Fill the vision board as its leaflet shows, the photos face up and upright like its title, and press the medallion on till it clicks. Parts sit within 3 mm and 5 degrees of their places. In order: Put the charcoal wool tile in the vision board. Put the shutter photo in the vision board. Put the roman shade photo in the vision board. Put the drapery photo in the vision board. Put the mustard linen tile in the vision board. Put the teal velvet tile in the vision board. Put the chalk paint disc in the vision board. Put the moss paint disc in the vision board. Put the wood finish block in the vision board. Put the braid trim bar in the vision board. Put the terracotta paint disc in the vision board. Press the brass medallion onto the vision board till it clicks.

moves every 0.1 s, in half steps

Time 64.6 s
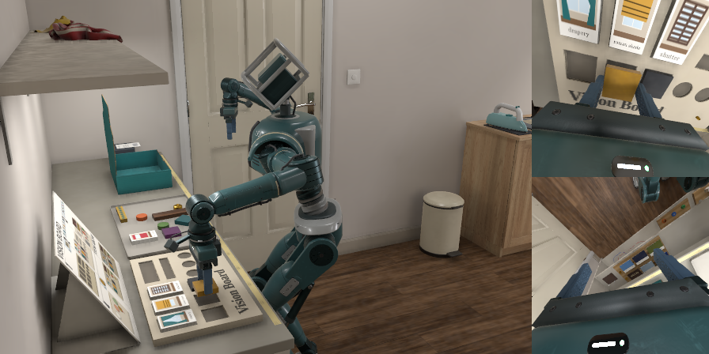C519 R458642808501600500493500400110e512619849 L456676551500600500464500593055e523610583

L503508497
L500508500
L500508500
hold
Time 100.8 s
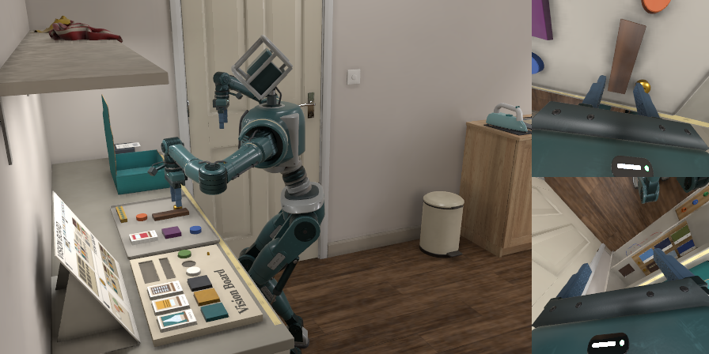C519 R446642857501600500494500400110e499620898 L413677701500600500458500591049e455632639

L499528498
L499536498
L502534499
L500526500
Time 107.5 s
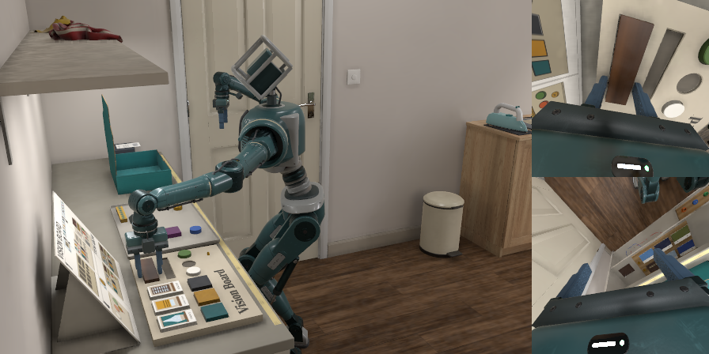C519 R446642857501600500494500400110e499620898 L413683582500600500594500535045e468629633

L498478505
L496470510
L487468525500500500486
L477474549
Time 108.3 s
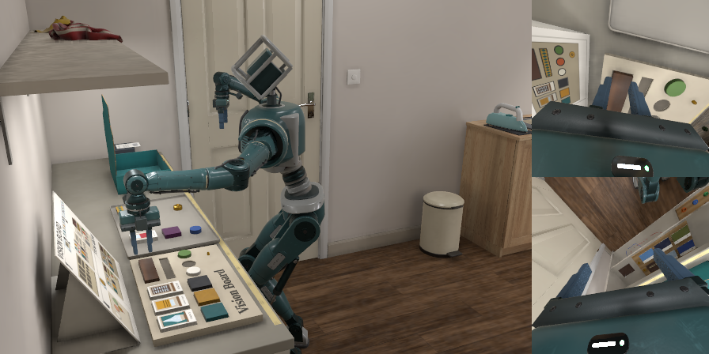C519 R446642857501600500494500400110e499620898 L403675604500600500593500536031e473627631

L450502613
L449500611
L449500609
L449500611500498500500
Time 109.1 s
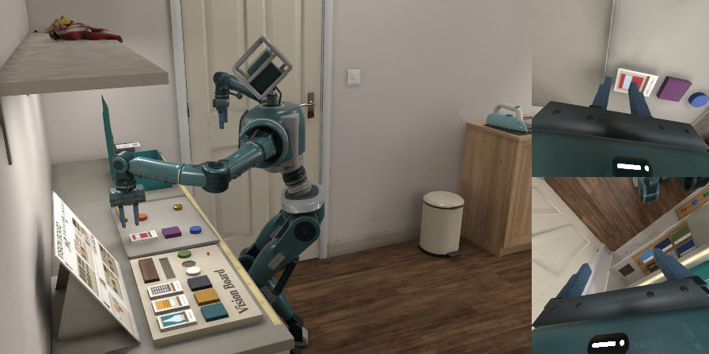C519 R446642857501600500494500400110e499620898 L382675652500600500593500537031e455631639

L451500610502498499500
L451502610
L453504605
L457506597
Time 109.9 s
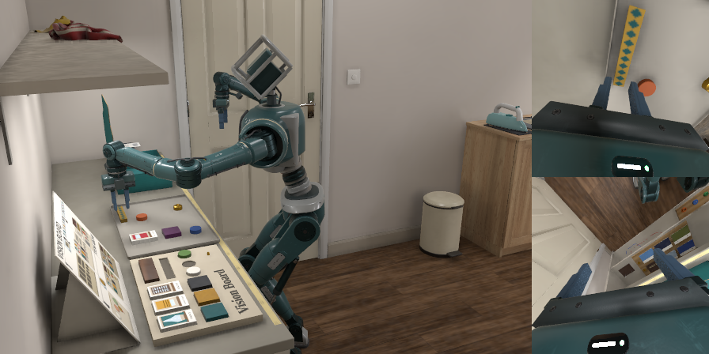C519 R446642857501600500494500400110e499620898 L365676691501600500593499538031e432634660

L494502516
hold
hold
hold
L500500500
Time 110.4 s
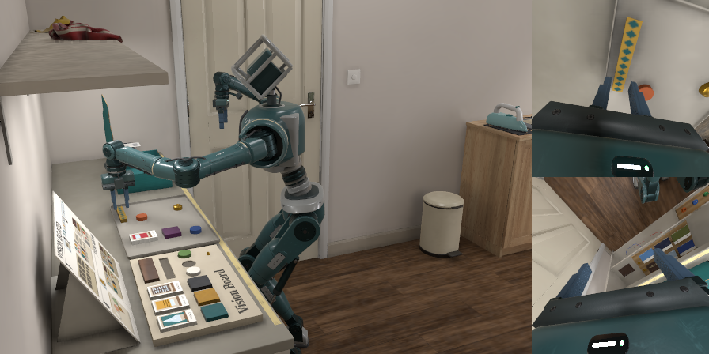C519 R446642857501600500494500400110e499620898 L364677693501600500593499538031e431634661

hold
hold
L502514499499498503500
L502528499
L502536499
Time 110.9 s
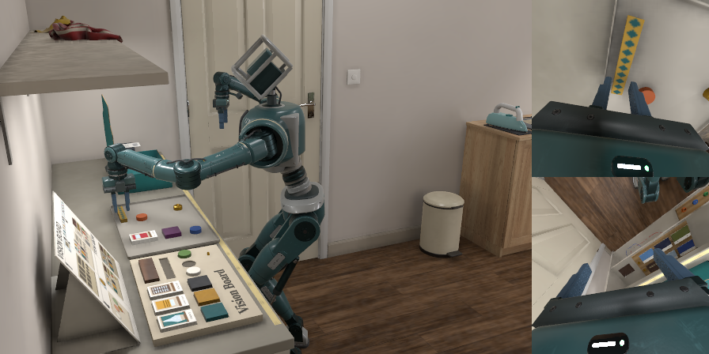C519 R446642857501600500494500400110e499620898 L364680693500600500592500538031e432635660

L500534500
L500526500
L500518500
L500508500
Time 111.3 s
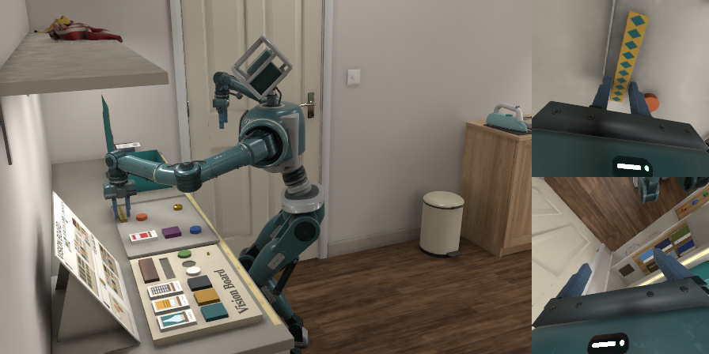C519 R446642857501600500494500400110e499620898 L364686693500600500592500539031e432638660

hold
L500500500500498500485
hold
L500500500500500500500
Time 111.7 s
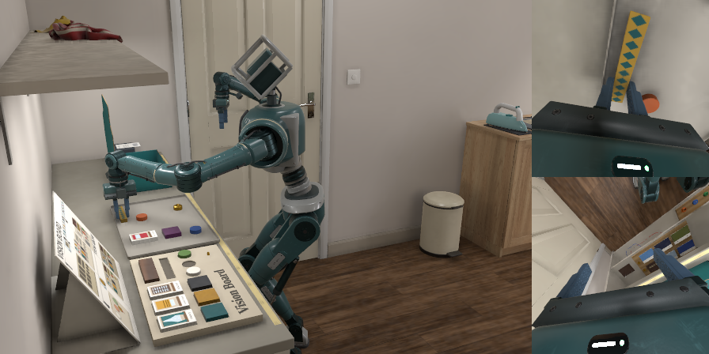C519 R446642857501600500494500400110e499620898 L364686693500600500592500539023e432638660

hold
hold
hold
L500488500500500500490
L500474500
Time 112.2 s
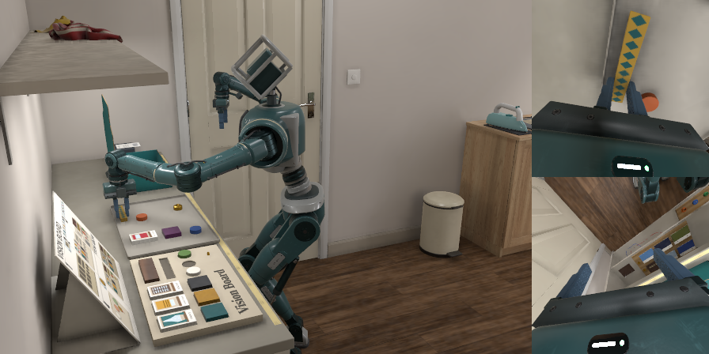C519 R446642857501600500494500400110e499620898 L364684693500600500592500539023e432638660

L504460494
L508456483
L521460463
L534470442
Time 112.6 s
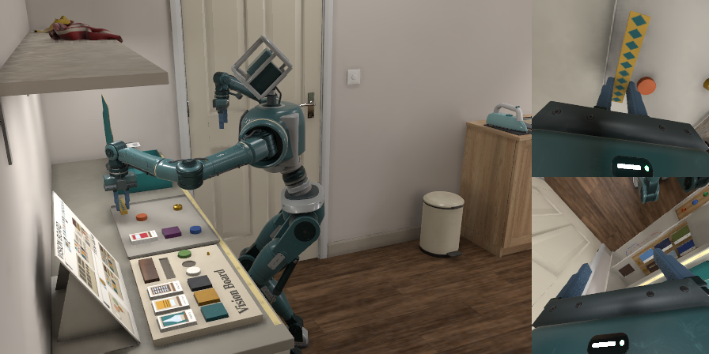C519 R445642857501600500494500400110e499620898 L368675687499600500592501539023e434634657

L548484419
L556496402499502498500
L559500394
L561500393
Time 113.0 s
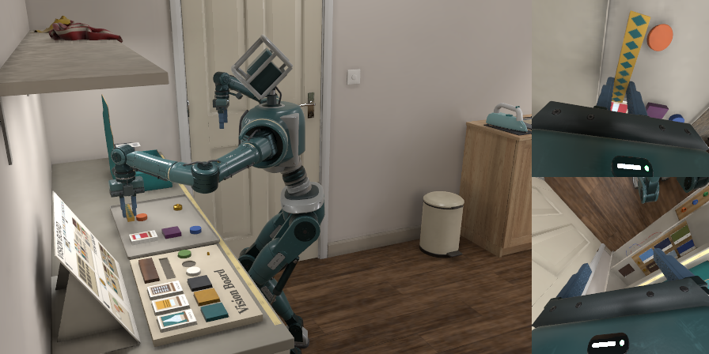C519 R446642857501600500494500400110e499620898 L379674666500600499592501538023e448633644

L562500395
L562500395502502499500
L561500393
L561498393
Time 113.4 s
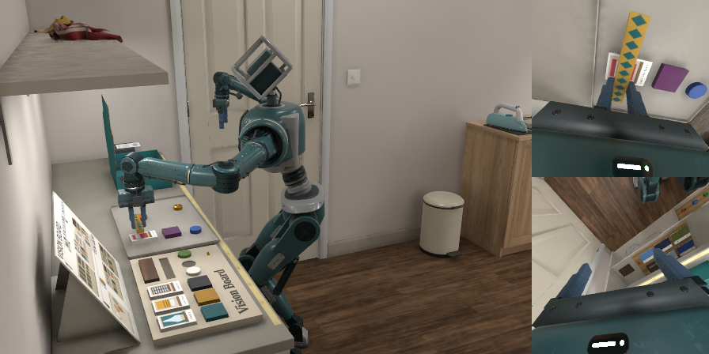C519 R446642857501600500494500400110e499620898 L393674642500600500593500537023e465629634

L561498393
L561500393
L561500393
L561500393497502499500
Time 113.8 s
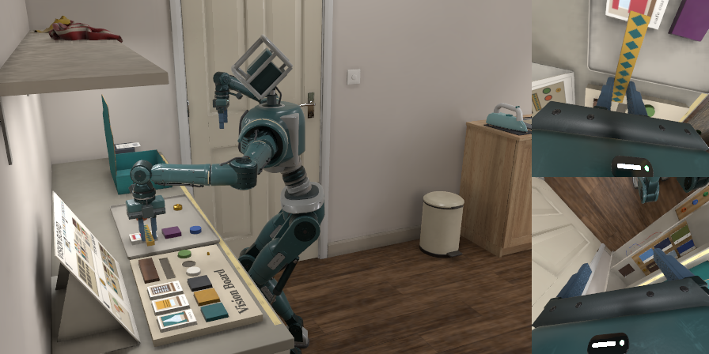C519 R446642857501600500494500400110e499620898 L406674619500600500593500537023e479625630

L561498393
L560498396
L556500402
L551500411
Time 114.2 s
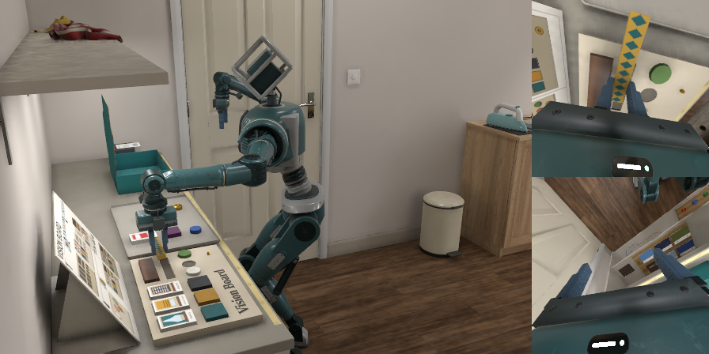C519 R446642857501600500494500400110e499620898 L418674597500600500593500536023e486622629

L543502427
L534504442500502500500
L523506462
L512508477
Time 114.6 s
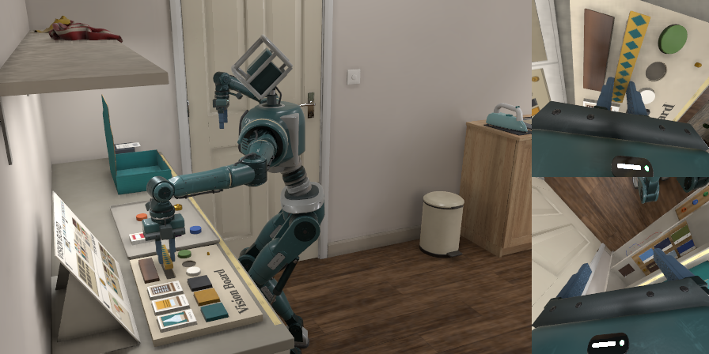C519 R446642857501600500494500400110e499620898 L425675586500600500594500535023e487622629

L506508489
L501508497
L500508500
L500506500
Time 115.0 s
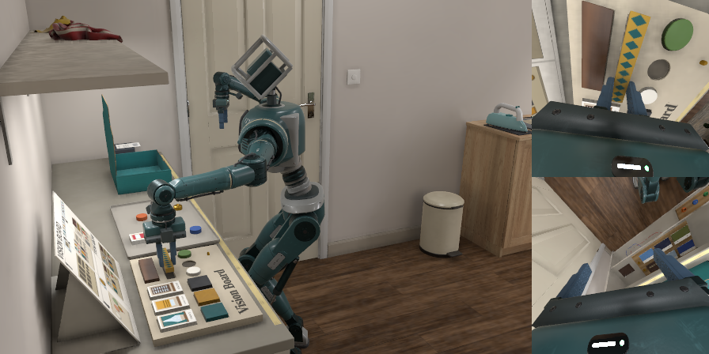C519 R446642857501600500494500400110e499620898 L425677585500600500594500535023e486622629

L500504500
hold
L500502500
hold
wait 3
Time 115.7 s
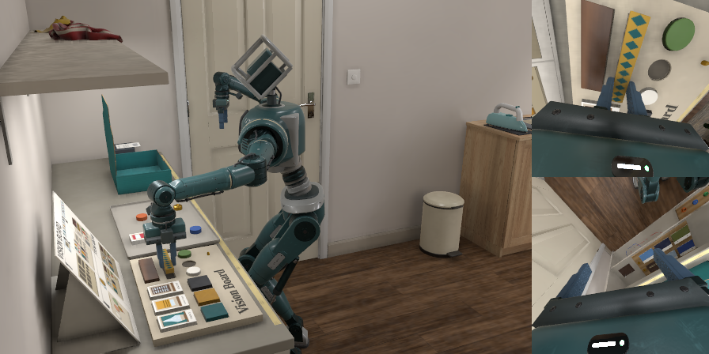C519 R446642857501600500494500400110e499620898 L425678585500600500593500536023e486623629

L501504502500498500500
L503508501
L503512501
L500512500
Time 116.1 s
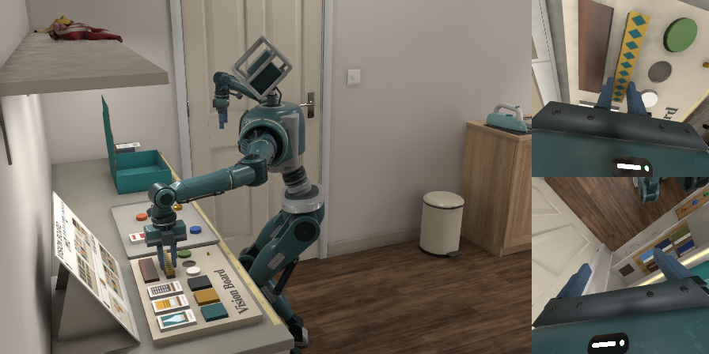C519 R446642857501600500494500400110e499620898 L425680585500600500593500536023e487622629

L500512500
L500510500
L500508500
L500508500
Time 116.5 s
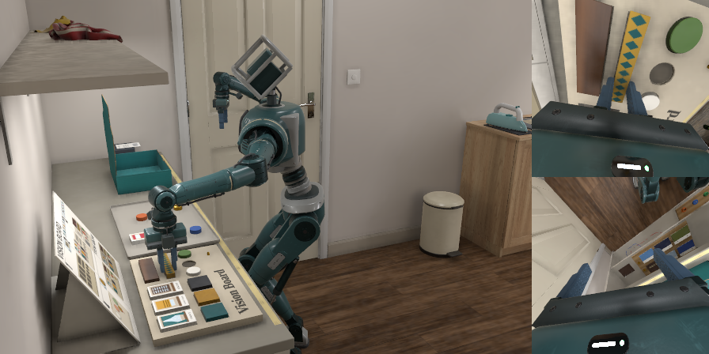C519 R446642857501600500494500400110e499620898 L425682585500600500593500536023e487623629

L500510500
L500508500
L500504500
hold
hold
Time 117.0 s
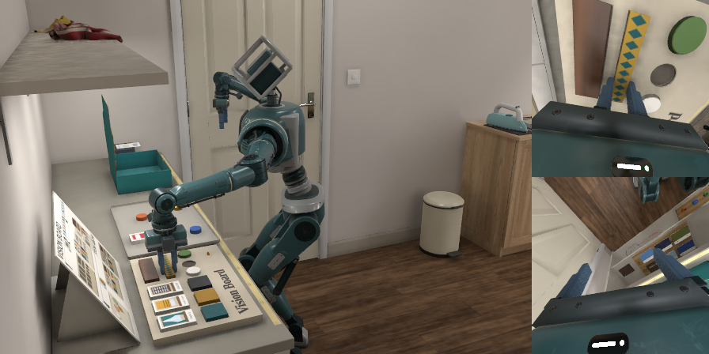C519 R446642857501600500494500400110e499620898 L425683585500600500593500536023e486623629

L500500500500500500510
L500500500500500500506
hold
hold
L500496500
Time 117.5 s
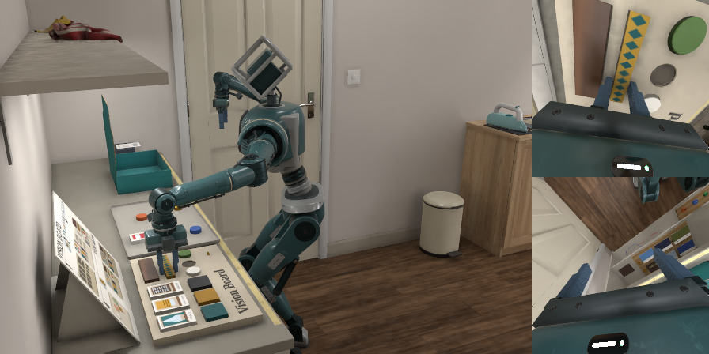C519 R446642857501600500494500400110e499620898 L425683585500600500593500536029e486623629

L500488500
L499478503
L496468510
L488468529500498500521
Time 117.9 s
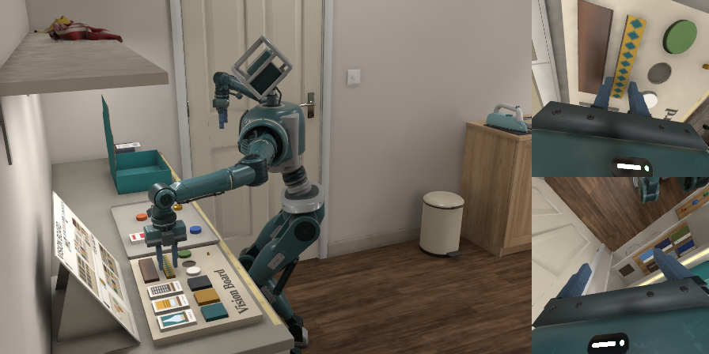C519 R446642857501600500494500400110e499620898 L425679586500600500593500536029e487622629

L477474553
L465484580500498500500
L456494601500498500500
L453500614500496500500
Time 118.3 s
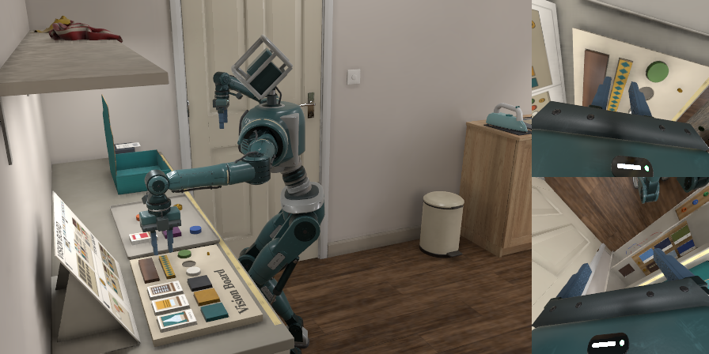C519 R446642857501600500494500400110e499620898 L418675602500600499593500538037e489621629

L450502617
L448502618502498499500
L449502620502498499500
L449502620503496501500
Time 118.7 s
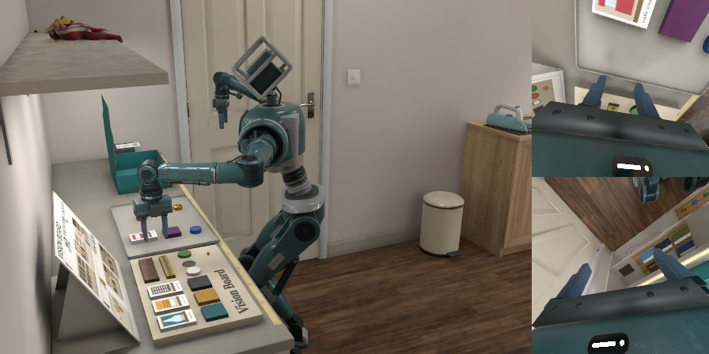C519 R446642857501600500494500400110e499620898 L408675628500600499592500540050e483624629

Re500502500 L450502617e444520511
L450500617500498500500e433520516
L449500620500496500500e426518521
L451504619
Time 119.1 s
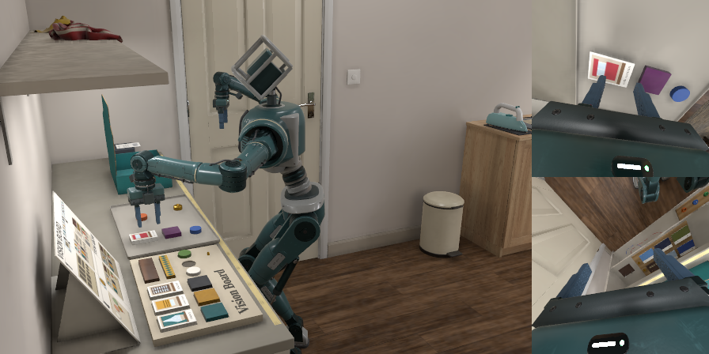C519 R446642857501600500494500400110e499620898 L397675654500600499591500542050e469629633

L450502617500498500500
L453502614500498500500
L454504607
L462506590502498499500
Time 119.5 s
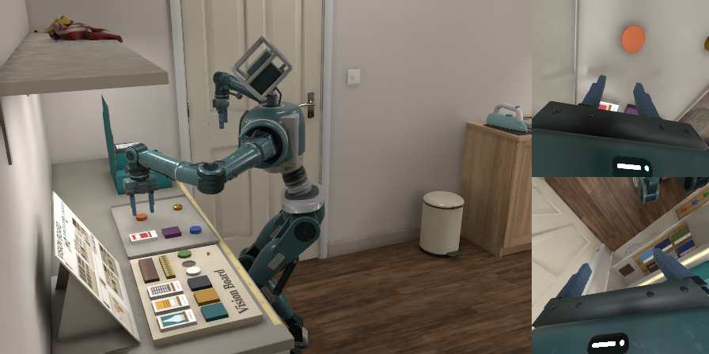C519 R446642857501600500494500400110e499620898 L387676679500600499590500544050e451633642

L470506572
L477506553501498502500
L486504534
L492502517
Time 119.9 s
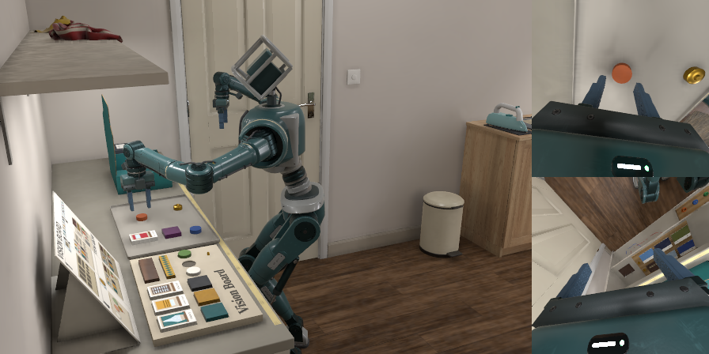C519 R446642857501600500494500400110e499620898 L382677691500600500589500545050e442635648

L496500506
hold
hold
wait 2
L502514499
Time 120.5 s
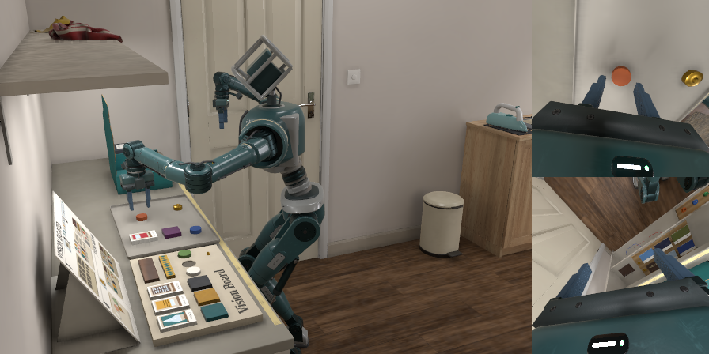C519 R446642857501600500494500400110e499620898 L381677692500600500589500545050e442635649

L504528500
L504534500
L502534499
L500526500
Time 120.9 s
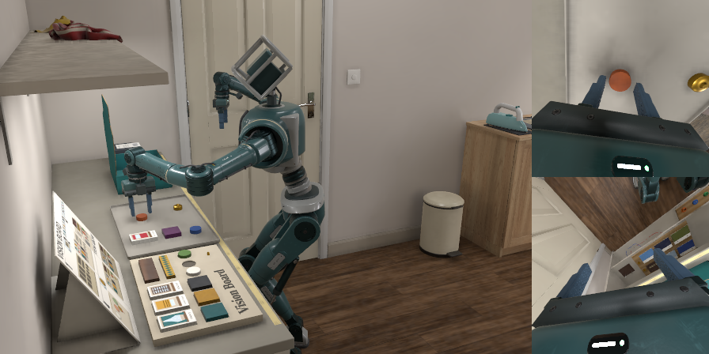C519 R446642857501600500494500400110e499620898 L382683692500600500589500545050e443637649

L500516500
L500508500
hold
hold
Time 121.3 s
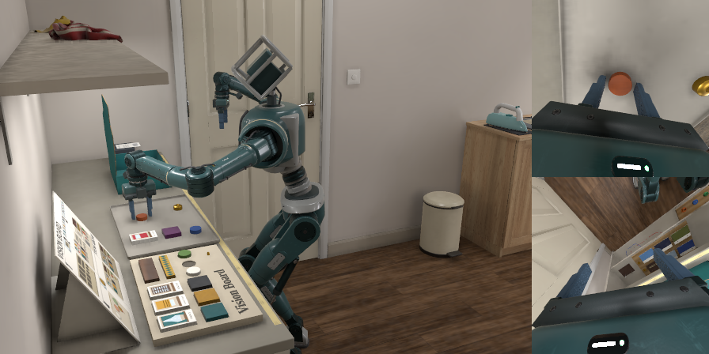C519 R446642857501600500494500400110e499620898 L382686692500600500589500545050e443638649

L500498500500500500482
hold
hold
L500500500
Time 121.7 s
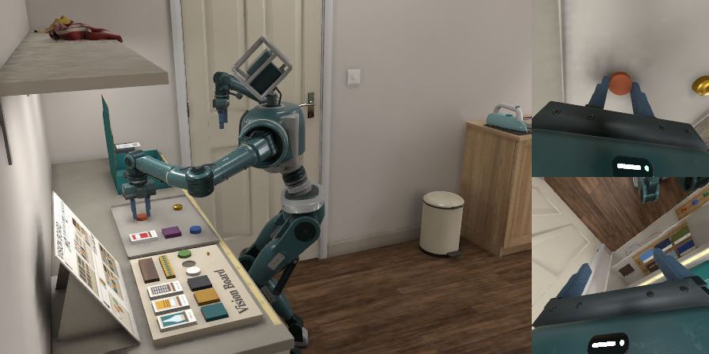C519 R446642857501600500494500400110e499620898 L382685692500600500589500545037e443638649

hold
hold
L500488500500500500492
L502476499
L504462494
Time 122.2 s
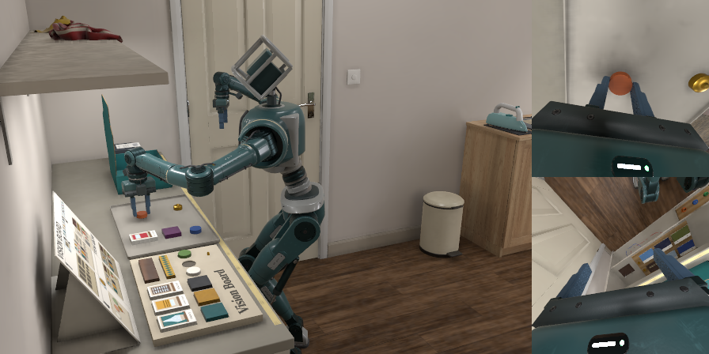C519 R446642857501600500494500400110e499620898 L382682692500600500589500545037e443637648

L509456485
L520460465
L534472442499502498500
L548484419
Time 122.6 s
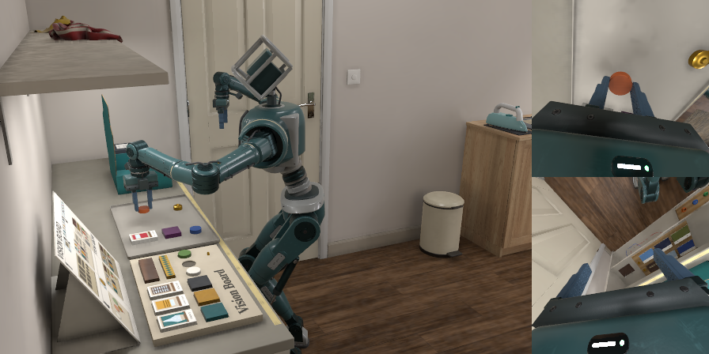C519 R446642857501600500494500400110e499620898 L388674682500600500590500544037e448634644

L560494405502504499500
L563500399
L563500397500502500500
L565500396499504498500
